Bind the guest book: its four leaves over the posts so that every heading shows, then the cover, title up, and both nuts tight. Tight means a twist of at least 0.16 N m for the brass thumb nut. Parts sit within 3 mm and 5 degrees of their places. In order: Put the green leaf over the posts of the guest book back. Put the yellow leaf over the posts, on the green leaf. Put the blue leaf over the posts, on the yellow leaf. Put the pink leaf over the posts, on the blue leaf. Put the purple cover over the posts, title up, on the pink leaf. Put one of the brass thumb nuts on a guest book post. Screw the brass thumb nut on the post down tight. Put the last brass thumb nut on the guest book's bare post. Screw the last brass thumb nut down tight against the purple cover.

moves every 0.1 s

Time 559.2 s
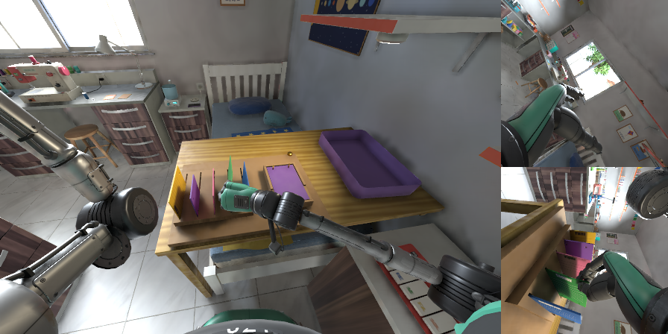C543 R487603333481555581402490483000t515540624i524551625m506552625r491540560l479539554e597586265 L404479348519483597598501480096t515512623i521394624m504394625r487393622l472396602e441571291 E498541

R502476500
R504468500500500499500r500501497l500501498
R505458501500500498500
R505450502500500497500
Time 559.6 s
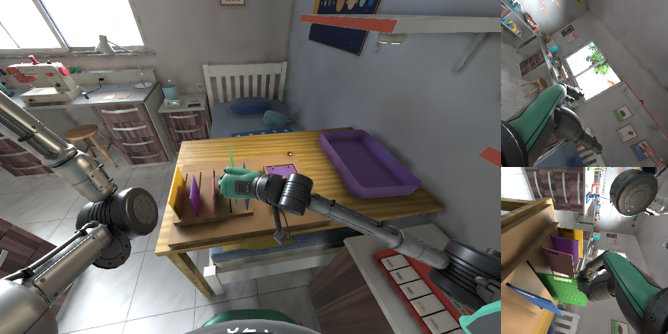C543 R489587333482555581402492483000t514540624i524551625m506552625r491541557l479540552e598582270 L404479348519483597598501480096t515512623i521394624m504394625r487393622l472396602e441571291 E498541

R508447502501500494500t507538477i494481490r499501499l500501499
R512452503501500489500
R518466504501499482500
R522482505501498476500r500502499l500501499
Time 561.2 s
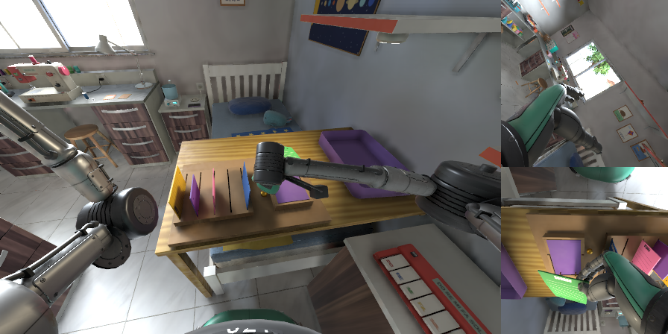C543 R525588342540526588476595483000t515540624i524550625m506552625r490543556l478542551e591555294 L404479348519483597598501480096t515512623i521394624m504394625r487393622l472396602e441571291 E498541

R515540502501499477500
R512537501501499480500
R508527501501499486500
R504515500501499493500
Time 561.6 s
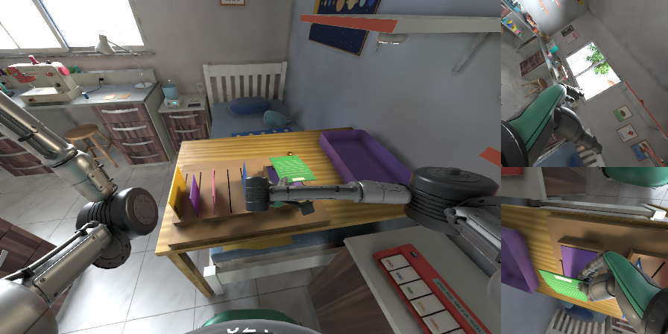C543 R530602343544513589501599485000t515540624i524550625m506552625r490543556l478542551e586559295 L404479348519483597598501480096t515512623i521394624m504394625r487393622l472396602e441571291 E498541

R502506500500500497500
hold
hold
R499502499500499501500
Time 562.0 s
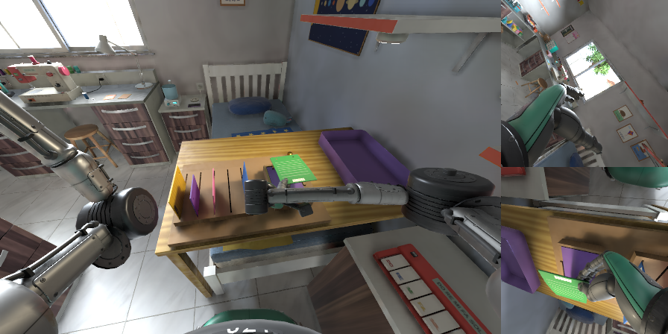C543 R530602343544512589503599485000t515540624i524550625m506552625r490543556l478542551e586560295 L404479348519483597598501480096t515512623i521394624m504394625r487393622l472396602e441571291 E498541

R498505498
R497509498500499501500
R496512498499499502500
R497511499
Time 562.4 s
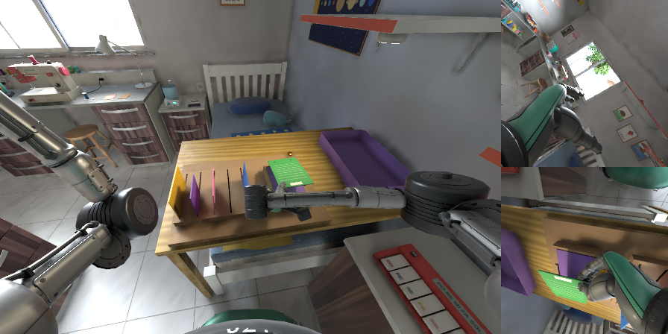C543 R529607342542514589501599484000t515540624i524550625m506552625r490543556l478542551e585561294 L404479348519483597598501480096t515512623i521394624m504394625r487393622l472396602e441571291 E498541

R499507499
hold
R500501500
hold
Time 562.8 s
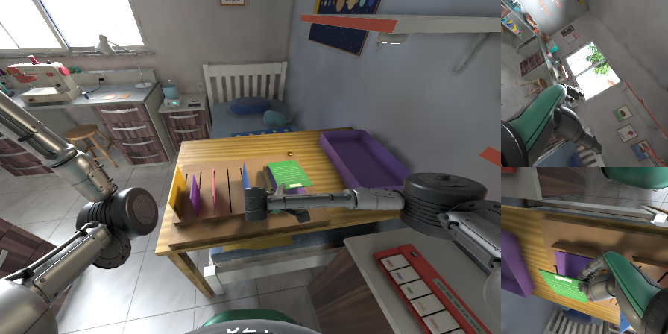C543 R529608342542514589501599484000t515540624i524550625m506552625r490543556l478542551e585562294 L404479348519483597598501480096t515512623i521394624m504394625r487393622l472396602e441571291 E498541

hold
Ri493480489m498480487
hold
hold
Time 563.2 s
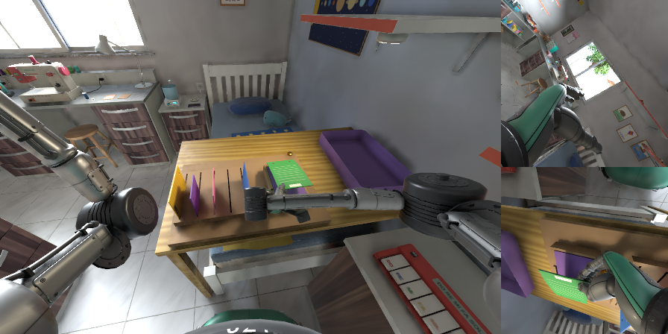C543 R529608342542514589501599484000t515540624i524550625m506552625r490543556l478542551e585562294 L404479348519483597598501480096t515512623i521394624m504394625r487393622l472396602e441571291 E498541

R501502500
R501505501500500501500
R501507501
R501507500500500501500
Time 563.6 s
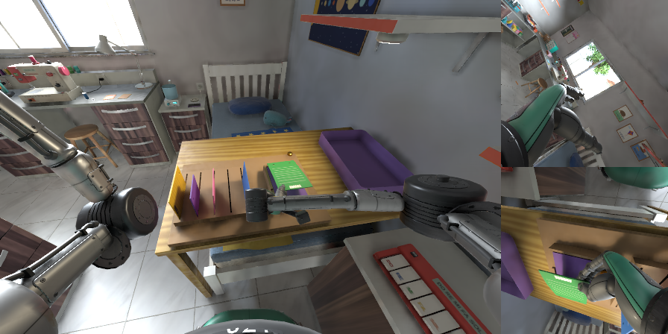C543 R529611342542515589500599484000t515540624i524550625m506552625r490543556l478542551e585563294 L404479348519483597598501480096t515512623i521394624m504394625r487393622l472396602e441571291 E498541

R500506500
R500505500
hold
R500501500
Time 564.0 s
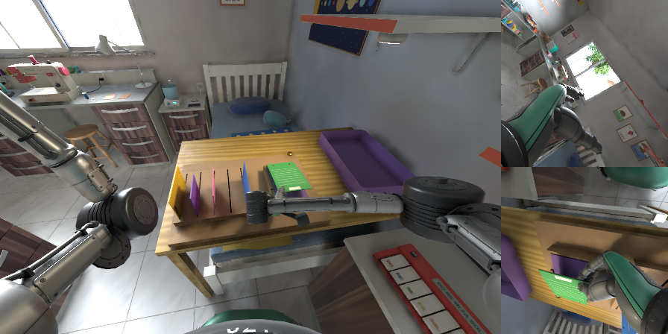C543 R529612342542515589499599484000t515540624i524550625m506552625r490543556l478542551e585563293 L404479348519483597598501480096t515512623i521394624m504394625r487393622l472396602e441571291 E498541

hold
hold
R500500499497500500500t506530485i495484492m499485491
R500499499494500499500t502511496i498495498m500495497
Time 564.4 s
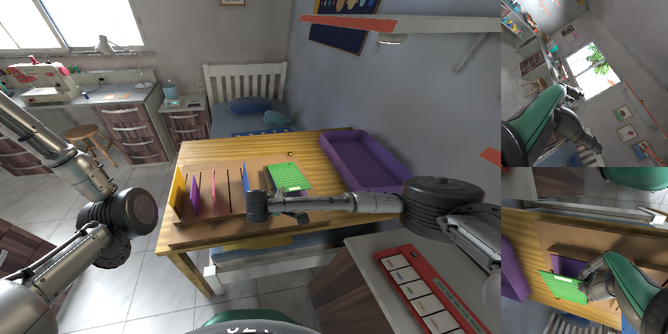C543 R529613342542517589499598481000t515540624i523551625m506552625r490543556l478542551e585563293 L404479348519483597598501480096t515512623i521394624m504394625r487393622l472396602e441571291 E498541

R500499500490500498500t500499500i501500500m500501500
R499500500486500498500t500499500i501501500
R499500499484500498500t500499500i500502500m500502500
R499500498484500497500t500499500i500502500m500502500
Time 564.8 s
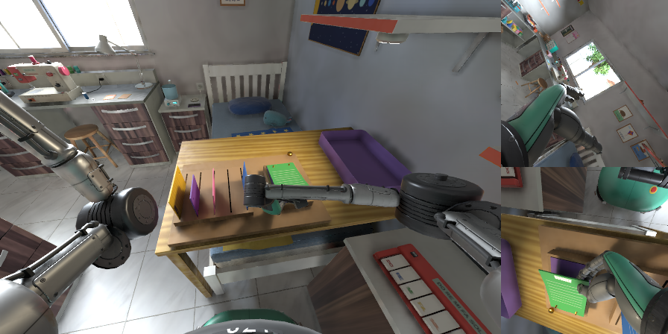C543 R529613342543534584503592462002t514537624i524553626m506554625r490543556l478542551e584562294 L404479348519483597598501480096t515512623i521394624m504394625r487393622l472396602e441571291 E498541

R498499492489500498500t500495500i500507500m500506500r500499501l500499501
R496499485495500499500t500490500i500512499m500510500r500499502
R496500484t501492500i500510500r500498506l501498505
R497500487t501496500r500499504l501499504
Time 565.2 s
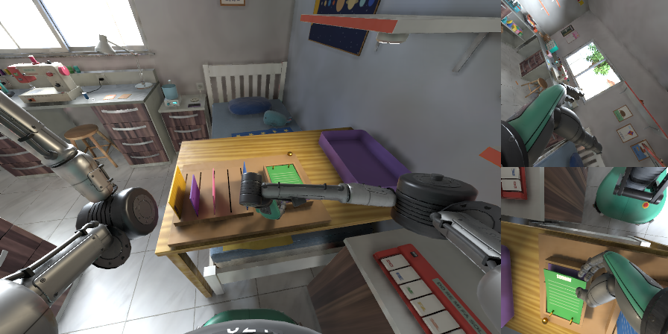C543 R527614336543539581504589455021t515528624i524564625m506564625r490541560l478540554e582563295 L404479348519483597598501480096t515512623i521394624m504394625r487393622l472396602e441571291 E498541

Rr500499506l501498504
R500500498i499500500r500499505l500499504
Rl500500504
hold
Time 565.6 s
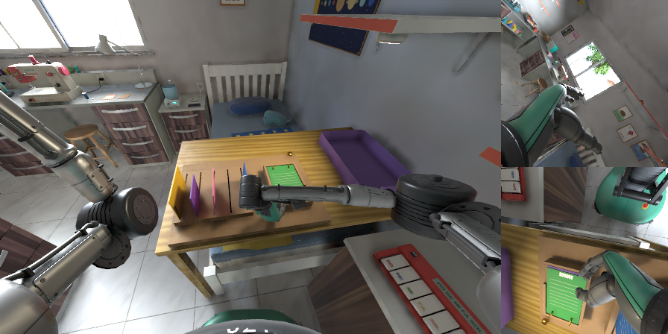C543 R527614335543539581504589455022t515528624i523565625m506565625r490540565l478539559e582563295 L404479348519483597598501480096t515512623i521394624m504394625r487393622l472396602e441571291 E498541

R499499499t500497500i500503500m500503500r500500501
R496496496500501502500t500494500i500507500m500507500
R491492492500501505500
R482485486501502511500
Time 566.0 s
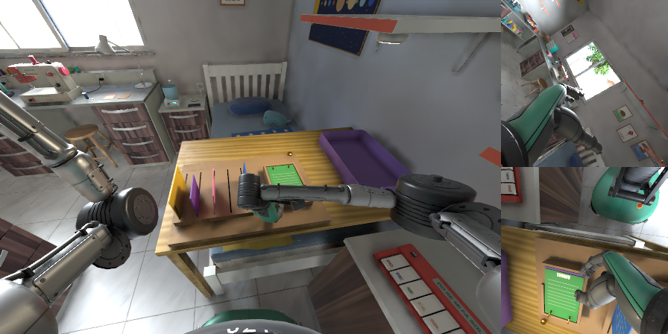C543 R524611333542541581499589455033t515523624i523571625m506571625r490540566l478539559e582563295 L404479348519483597598501480096t515512623i521394624m504394625r487393622l472396602e441571291 E498541

R473480480501504516500
R463481480501505520500
R456484484502506523500
R453488488502506525500
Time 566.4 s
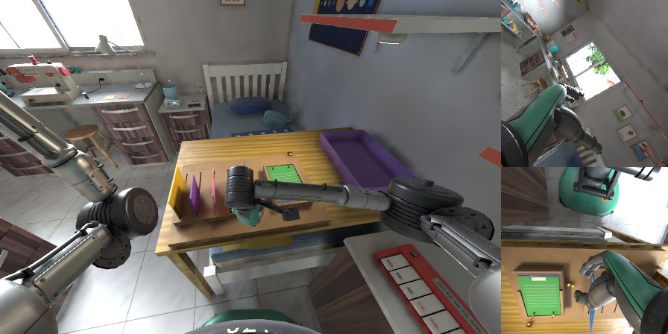C543 R507604325534552579468585458034t515523624i523572625m506572625r490540566l478539559e579566295 L404479348519483597598501480096t515512623i521394624m504394625r487393622l472396602e441571292 E498541

R452491490503506526500
R452492491503506526500
R452493492502506526500
R452493492502506526500e486512496
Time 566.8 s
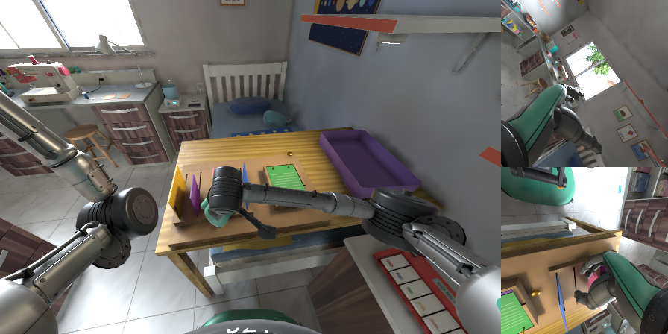C543 R486601321520560578435567465034t515523624i523572625m506572625r490540566l478539559e572572293 L404479348519483597598501480096t515512623i521394624m504394625r487393622l472396602e441571291 E498541

R452494492503506526500
R452495493503506525500
R452496493503506525500
R453497493503506526500
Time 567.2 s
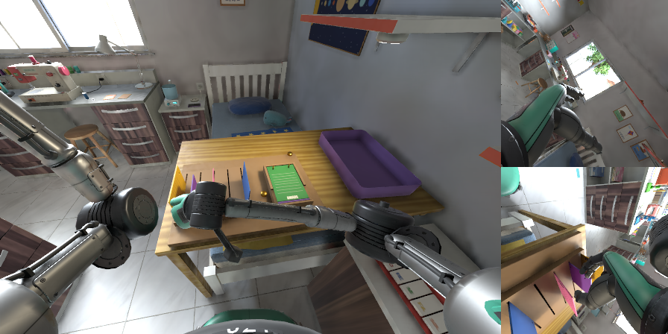C543 R465599317504562579412539474034t515523624i523572625m506572625r490540566l478539559e564578290 L404479348519483597598501480096t515512623i521394624m504394625r487393622l472396602e441571291 E498541

R465498495502504519500
R484499498501501509500
hold
R501501500
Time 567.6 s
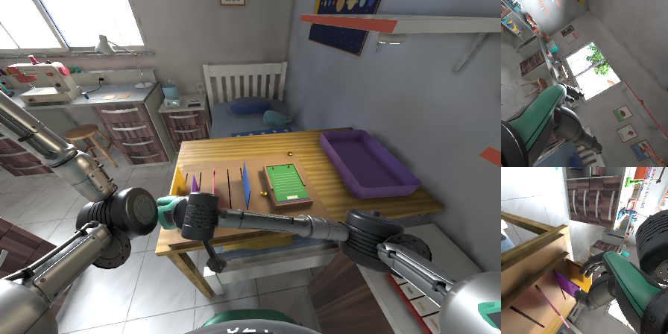C543 R458599317498561579407528477034t515523624i523572625m506572625r490540566l478539559e561582288 L404479348519483597598501480096t515512623i521394624m504394625r487393622l472396602e441571291 E498541

hold
hold
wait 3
Rt500502500i500497500m500497500
Rt500504500i500495500m500495500
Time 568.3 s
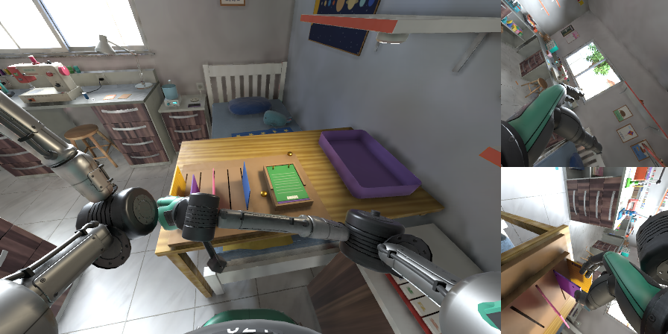C543 R458599316498561579407528477033t515523624i523571625m506571625r490540566l478539559e561582287 L404479348519483597598501480096t515512623i521394624m504394625r487393622l472396602e441571291 E498541

Ri500495500
Rt500504500i500495500m500495500
Rt500503500i500495500m500495500
Rt500503500i500495500m500495500
